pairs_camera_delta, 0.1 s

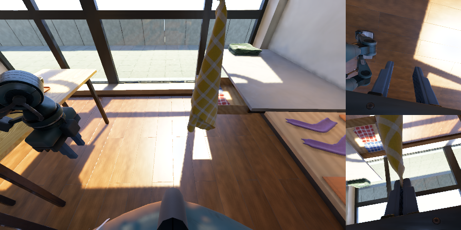R 109 -271 289, -7 1 100, -100 7 -7, 2. L -293 102 400, 0 72 70, 0 -70 72, 34. Base. Head 0 41. Camera 1339, 0 -75 -66

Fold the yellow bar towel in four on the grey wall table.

R: position x=+0 y=+0 z=-1 rotation rx=+0.1 ry=+0.0 rz=+0.0 grip=+1 | L: position x=+0 y=+0 z=-1 rotation rx=+0.1 ry=+0.0 rz=+0.0 | base forward=+9 left=+1 turn_left=+0.0
